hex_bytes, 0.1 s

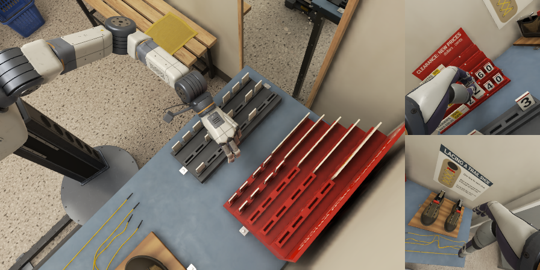R -479 484 -64, 0 100 0, 56 0 -83, 96, tips 15 -12 123, 21 106 124, 4 106 125, -13 107 122, -28 104 102. L -34 854 280, 25 91 -34, -54 42 73, 0, tips 19 -60 115, 23 -73 128, 4 -68 129, -9 -33 67, -20 -33 62. Base. Camera 990, -12 92 36, 99 13 0

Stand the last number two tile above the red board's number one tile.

80080080080080080000080080080080080080080080080080080080080080080075A70C814800800800FEF800800800800800800800800800800800800800800800800800800
